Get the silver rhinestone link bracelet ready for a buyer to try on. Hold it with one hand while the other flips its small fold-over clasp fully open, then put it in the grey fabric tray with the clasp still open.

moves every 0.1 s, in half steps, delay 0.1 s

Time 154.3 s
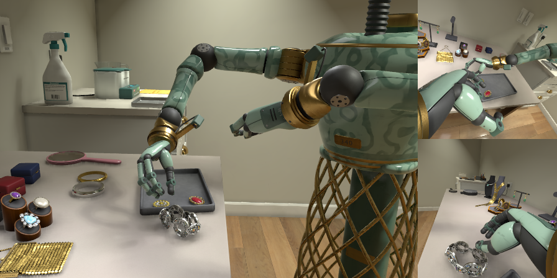C514 R480566405536575445430483431015t513525605i518553605m503553605e499505485 L524536406509546588596474504039t513496596i513425597m505464563e597513357

R506502502523526490500e500516506
R506502502515514495500
hold
hold
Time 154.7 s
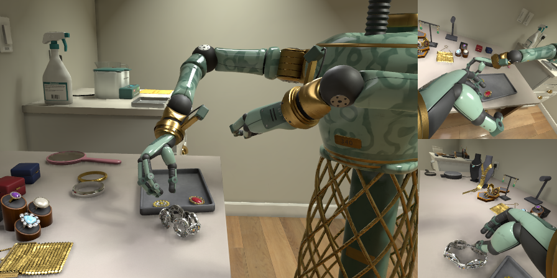C514 R480566406533582453417500444015t513525605i518553605m503553605e499507488 L524536406509546588596473504039t513496596i513425597m505464563e597513357

hold
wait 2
R504502500
hold
hold
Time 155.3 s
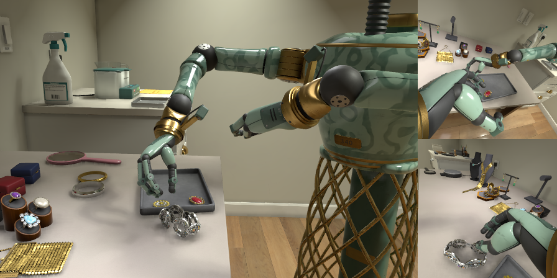C514 R480567406533582453417501444015t513525605i518553605m503553605e499506487 L524536406509546588596473504039t513496596i513425597m505464563e597513357

hold
R506514496499500502500
R507530494499498502500
R507534494
R507530494498498499500
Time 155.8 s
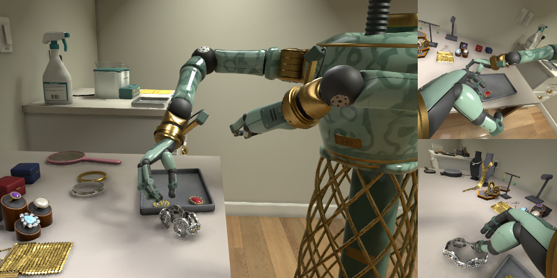C514 R480570405533582453418500443015t513525605i518553605m503553605e499509486 L524536406509546588596474504039t513496596i513425597m505464563e597513357

R505524498
R504520500
R506514500
R506510500
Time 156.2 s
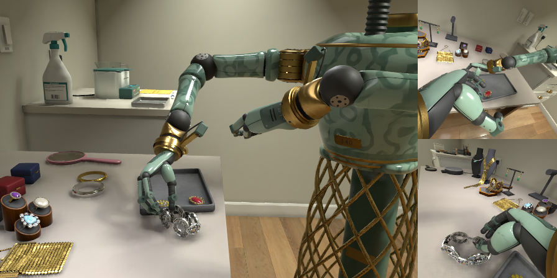C514 R480576404533582453418500442015t513525605i518553605m503553605e498513484 L524536406509546588596473504039t513496596i513425597m505464563e597513357

hold
hold
hold
Rt500506500i500495500m500495500
hold
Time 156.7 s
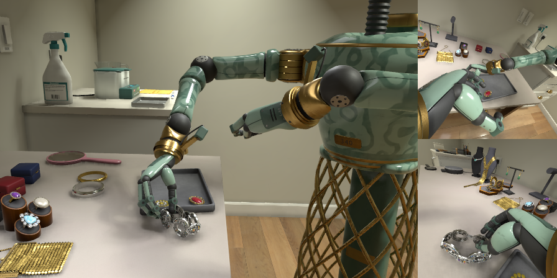C514 R480577404533582453418500442015t513525605i518553605m503553605e499514484 L524536406509546588596473504039t513496596i513425597m505464563e597513357

Rt500506500i500494500m500495500
Rt500506500i500494500m500495500
Rt500506500i500494500m500495500
Ri500495500m500495500
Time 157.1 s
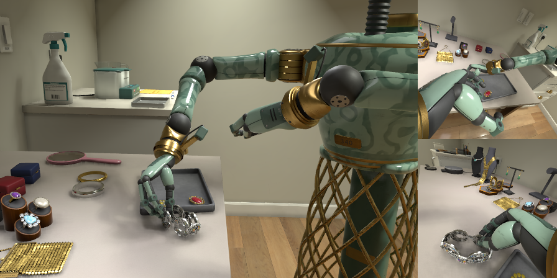C514 R480577404533582453418500442002t513532605i518546606m503547606e499514484 L524536406509546588596473504039t513496596i513425597m505464563e597513357

Rt500505498i499496498m500499499
Rt501511496i499494497m500498498
Rt501516493i499491496m500497497
Ri499491496
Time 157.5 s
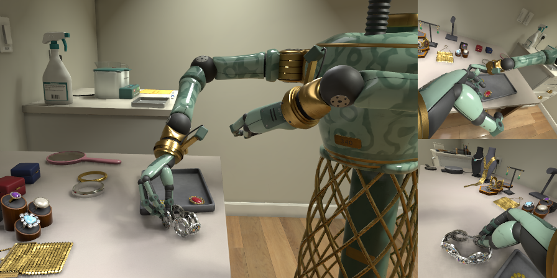C514 R480577404533582453418500442000t513534605i518545606m503546605e499514484 L524536406509546588596473504039t513496596i513425597m505464563e597513357

Ri499489496m501494498
hold
Rt502514495
hold
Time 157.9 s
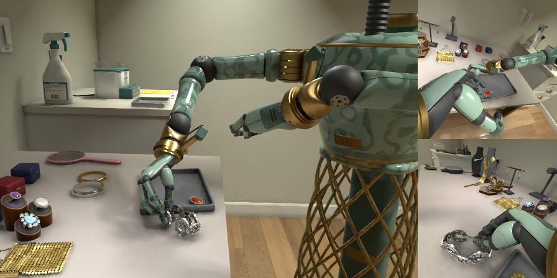C514 R480577404533582453418500442000t512534605i519544606m504546606e499514484 L524536406509546588596473504039t513496596i513425597m505464563e597513357

hold
hold
hold
R506490500501498503500
R507476503501496503500 L503498503
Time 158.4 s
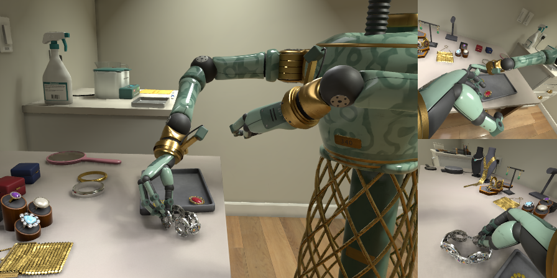C514 R480577404533582453418500442000t513533605i519544606m504545606e499514484 L524536406509546588596473504039t513496596i513425597m505464563e597513357

R509458510497492501500 L496496509
R513444516493486502500 L490492515
R515444527488480504500 L482490523
R514450540485476505500 L476490527
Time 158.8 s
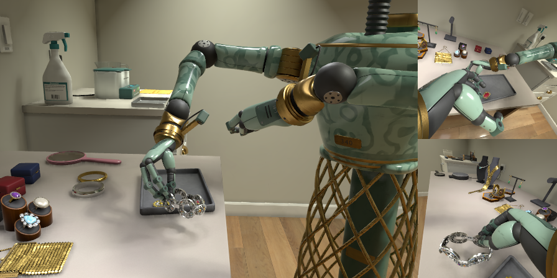C514 R482567407536581453424496436000t513533605i519543606m504545606e499504485 L522535408509546588596474504039t513496596i513425597m505464563e596513358

R513454548484472502500 L473492530
R517460554480466501500t503516494i498492496 L469500535
R520466559474462501500 L466508538
R518474563470460499500 L466522538
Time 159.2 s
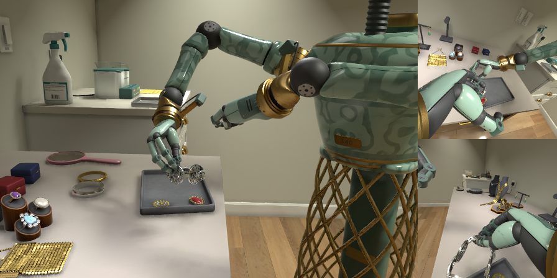C514 R484557417545574450440484422000t513533605i518544605m504545606e502492487 L514534416509546588596473504039t513496596i513425597m505464563e588512362

R518478563471458497500 L466534536
R520484564474456494500 L472540534500500500500
R520488564479454494500 L477542532
R521490562485456494500 L485538539
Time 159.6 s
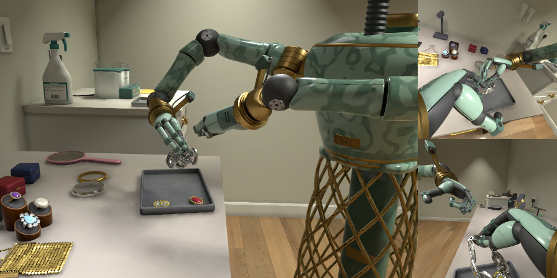C514 R488552431562562452466467412000t513534605i517544605m504545606e502496492 L507542424510546588596473504039t513496596i513425597m505464563e580515369

R520494557491458494500 L494532549
R518496546495466496500 L502524550
R515498534499474497500 L507516543
R512498518500484500500 L508508535
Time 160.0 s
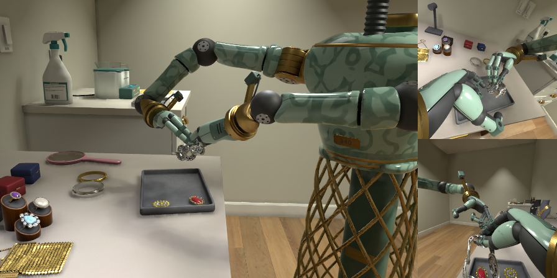C514 R491551443575557467490461408000t513534605i517544605m504545606e500502489 L504548434510546588596473504039t513496596i513425597m505464563e575519374

R509498506502494501500 L508506524
L508502514
L507500505
hold
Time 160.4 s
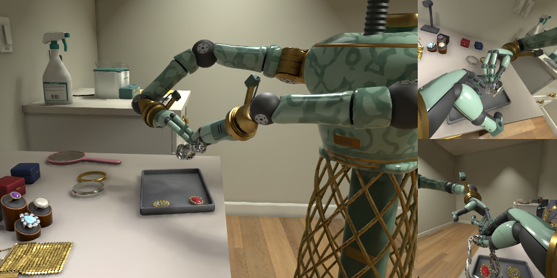C514 R492551444577557471494462408000t513534605i517544605m504545606e499503488 L505549438509546588596473504039t513496596i513425597m505464563e574519376

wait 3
R506496500
Rm500494496
hold
hold
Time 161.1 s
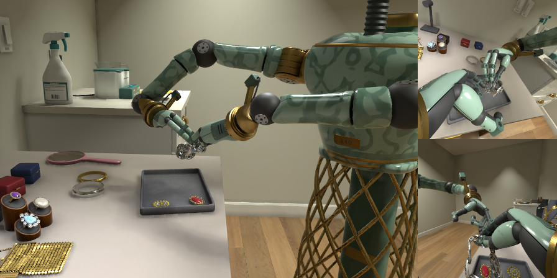C514 R492551444577557471494462408000t513534605i517544605m504545605e499503488 L505549438509546588596473504039t513496596i513425597m505464563e574519376

hold
Le497512507
Le499522508
Le500532511
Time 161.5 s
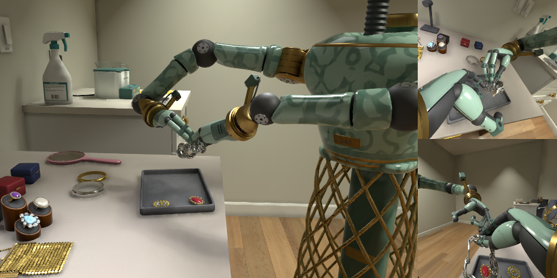C514 R492551444577557471494462408000t513534605i517544605m504545605e499503488 L505549438509546588596473504039t513496596i513425597m505464563e574519376

L505502509500498500500
L508506524
L508506529
L506504522
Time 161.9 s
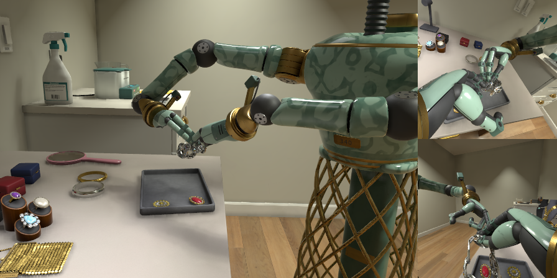C514 R492551444577557471494462408000t513534605i517544605m504545605e499503488 L505550441509546588596473505039t513496596i513425597m505464563e574523377

L508502512
L511500504
L514498501i500500501
L516496502
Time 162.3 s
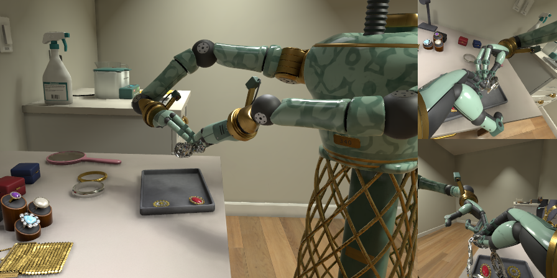C514 R492551444577557471494462408000t513534605i517544605m504545605e499503488 L506551443508546588596473505039t513496596i513425597m505464563e574523378

L516496504
L516498504
L515500506497492503500i501504500e504502495
Ri500492497m500495498 L516504513493480508500i501506500e504486491
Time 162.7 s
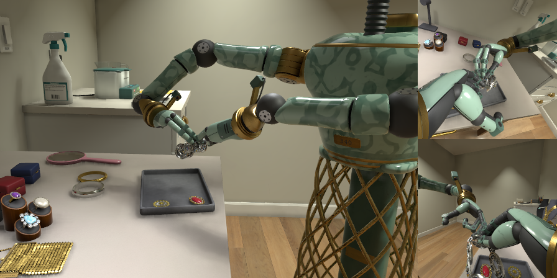C514 R492551444577557472494462408000t513534605i517544605m504545605e499503488 L508550443507546588596473506041t513496596i512422597m505464563e575522376

L519506518492476510500
L521506523493476512500i500505500
L516506526493472512500e501542513
L506506522492470514500i499500500
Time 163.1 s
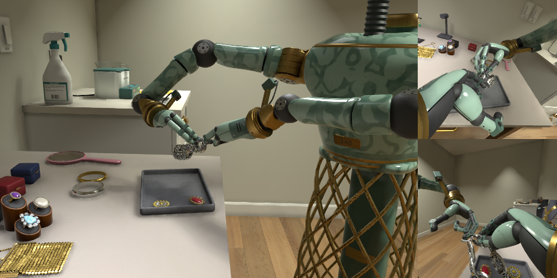C514 R492551444577557471494462408000t513534605i518544606m504545605e499503488 L511552447488552585595482525038t513496596i513427597m505464563e576522374

L501504520492474514500i500498500
L500506515494476510500i500498500
L499506513494480509500
L499506513495484507500
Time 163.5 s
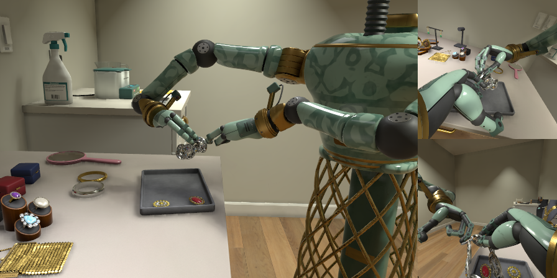C514 R492551444577557471494462408000t513534605i518544605m504545605e499503488 L510553451467554578590492544038t513496596i513426597m505464563e576532380

L501504509498490506500
hold
L506498496501504498500
L514492486502514494500
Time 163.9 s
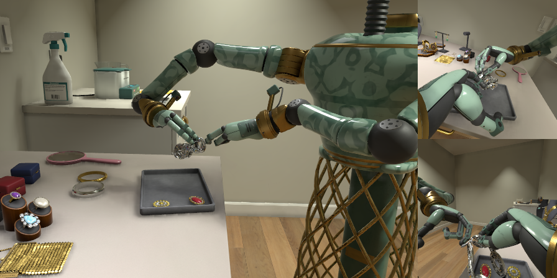C514 R492551444577557471494462408000t513534605i518544605m504546605e499503488 L509554452461554575587495549038t513496596i513426597m505464563e575535384

L517484474506522491500
L514476460508526490500
L509470454509526488500
L505472459506524490500e509430465
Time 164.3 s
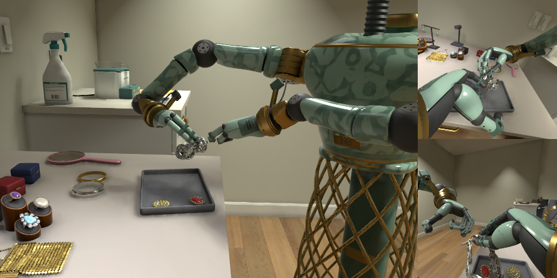C514 R492551444577557471494462408000t513534605i518544605m504546605e499503488 L512550446478552582593487534039t513496596i513426597m505464563e578527375

L503478471505516493500
L503488488
hold
hold
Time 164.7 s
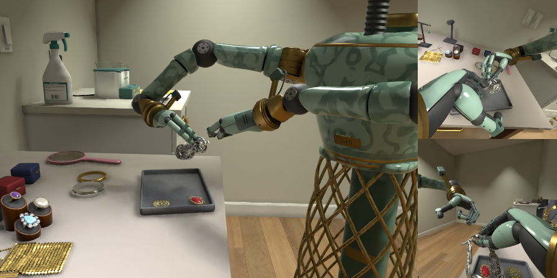C514 R492551444577557471494462408000t513534605i518544605m504546605e499503488 L512546441488550585595482524039t513496596i513426597m505464563e579516370

hold
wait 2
L506502500
hold
hold
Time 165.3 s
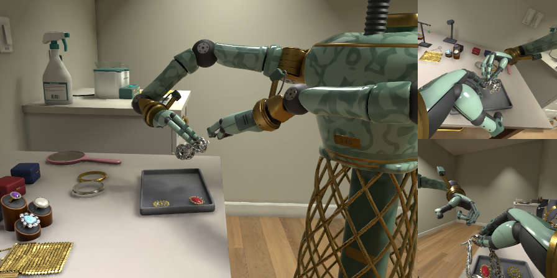C514 R492551444577557471494462408000t513534605i518544605m504546605e499503488 L512546441488551585595482524039t513496596i513426597m505464563e579517370

hold
R497498503500508500500 L500482478500502500500
R488500504498516499500 L496466455
R478504506498524499500 L506458442500496500500
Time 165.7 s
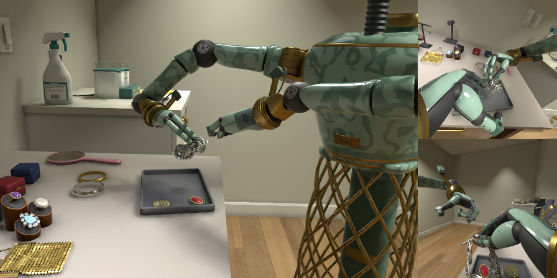C514 R490551444576557468490462408000t513534605i518544605m504546605e500503489 L512544437489551585595482523039t513496596i513426597m505464563e580514369

R469510507500530500500 L524464439500488500500
R465528508503534503500 L550480444500476500500
R465546506508534507500 L564494452500468500500
R478546500521526513500 L556500466500472500500
